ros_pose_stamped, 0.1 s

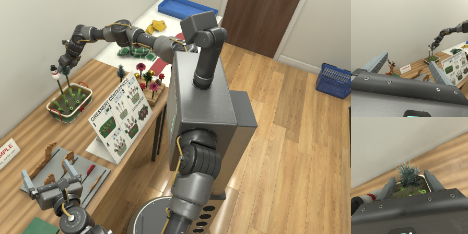R 672 -619 188, 41 -14 -90, -59 -79 -15, 75. L 513 246 513, 57 -82 -7, -79 -53 -30, 110. Base. Camera 262 736 1295, -13 -68 -72, -99 5 14
right_pose: {position: {x: 0.6723, y: -0.6187, z: 0.1882}, orientation: {x: -0.920, y: 0.321, z: -0.223, w: 0.003}}
right_gripper: {position: 0.0748}
left_pose: {position: {x: 0.5132, y: 0.2457, z: 0.5131}, orientation: {x: 0.589, y: -0.433, z: 0.646, w: 0.218}}
left_gripper: {position: 0.1100}
base: {forward: 0.0000, left: 0.0000, turn_left: 0.000}

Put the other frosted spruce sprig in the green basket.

right_pose: {position: {x: 0.6510, y: -0.6207, z: 0.2080}, orientation: {x: -0.930, y: 0.287, z: -0.230, w: 0.008}}
left_pose: {position: {x: 0.5127, y: 0.2456, z: 0.5132}, orientation: {x: 0.589, y: -0.433, z: 0.646, w: 0.218}}
